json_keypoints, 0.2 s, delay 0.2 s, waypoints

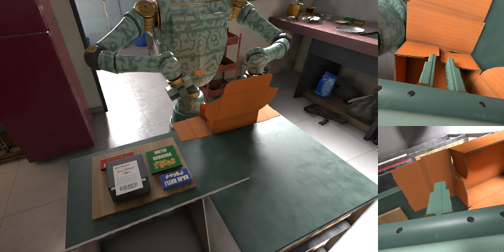R 391 -175 919, 10 34 -93, 3 94 35, 0. L 443 115 889, 2 1 -100, 100 -4 2, 19. Base. Camera 1114 -472 1412, -73 30 -61, 39 92 -2
{"right": {"points": [379.2, -216.4, 1030.9, 391.1, -184.6, 915.4, 391.7, -165.9, 922.3]}, "left": {"points": [440.0, 114.7, 1009.2, 462.3, 114.7, 889.7, 423.0, 116.1, 888.8]}, "base": [0.0, 0.0, 0.000]}

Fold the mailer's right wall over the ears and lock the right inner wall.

{"right": {"points": [354.0, -338.7, 971.7, 372.6, -276.6, 870.2, 373.0, -260.4, 882.2]}, "left": {"points": [440.6, 116.2, 998.7, 462.6, 116.9, 879.0, 422.6, 117.8, 878.3]}, "base": [-0.2, 0.4, 0.000]}
